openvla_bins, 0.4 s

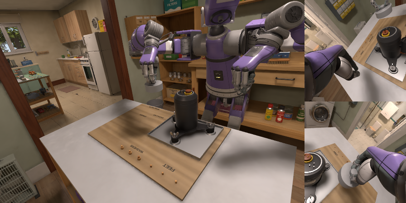R 4 -95 669, 12 91 41, -38 42 -83, 15, tips 15 32 124, 23 62 125, 6 62 125, -10 43 56. L 293 -37 500, 13 91 40, 95 -23 22, 0, tips 15 -38 124, 16 -56 126, 6 -43 74, -10 -40 66. Base. Camera 454, -13 -91 -40

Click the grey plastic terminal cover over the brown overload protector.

198 116 102 125 105 118 0 128 128 128 128 128 128 128 128 128 128 128 128 128 128 128 128 128 128 0 128 128 128 128 128 128 128 128 128 128 128 128 128 128 128
